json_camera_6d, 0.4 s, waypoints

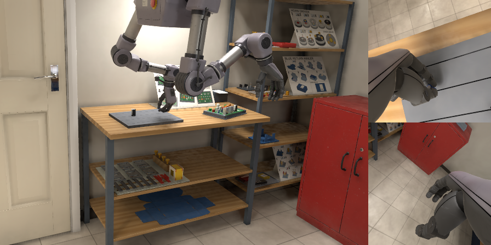R 330 -109 1487, -21 97 12, 84 11 54, 60, tips 15 9 125, 24 84 126, 5 84 125, -14 85 122, -36 84 110. L -136 -80 2068, -55 64 54, -55 -76 35, 3, tips 15 -37 124, 21 -54 125, 5 -57 125, -12 -42 56, -28 -39 51. Base. Camera 564, 6 -96 -27
{"right": {"position": [0.330, -0.109, 1.487], "rotation": [-0.509, -0.210, 0.835, 0.835, 0.114, 0.538], "gripper": 0.060, "thumb": [0.015, 0.009, 0.125], "index": [0.024, 0.084, 0.126], "middle": [0.005, 0.084, 0.125], "ring": [-0.014, 0.085, 0.122], "little": [-0.036, 0.084, 0.110]}, "left": {"position": [-0.136, -0.080, 2.068], "rotation": [-0.633, 0.106, -0.767, -0.548, -0.761, 0.347], "gripper": 0.003, "thumb": [0.015, -0.037, 0.124], "index": [0.021, -0.054, 0.125], "middle": [0.005, -0.057, 0.125], "ring": [-0.012, -0.042, 0.056], "little": [-0.028, -0.039, 0.051]}, "base": [0.000, 0.000, 0.000]}

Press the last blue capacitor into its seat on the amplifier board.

{"right": {"position": [0.330, -0.109, 1.488], "rotation": [-0.509, -0.212, 0.834, 0.835, 0.113, 0.538], "gripper": 0.060, "thumb": [0.015, 0.010, 0.124], "index": [0.024, 0.084, 0.126], "middle": [0.005, 0.084, 0.125], "ring": [-0.015, 0.086, 0.122], "little": [-0.036, 0.084, 0.110]}, "left": {"position": [-0.026, -0.091, 2.108], "rotation": [-0.007, 0.469, -0.883, -0.802, -0.530, -0.275], "gripper": 0.000, "thumb": [0.017, -0.053, 0.118], "index": [0.020, -0.045, 0.122], "middle": [0.005, -0.048, 0.121], "ring": [-0.012, -0.042, 0.056], "little": [-0.027, -0.039, 0.052]}, "base": [-0.001, 0.000, 0.000]}
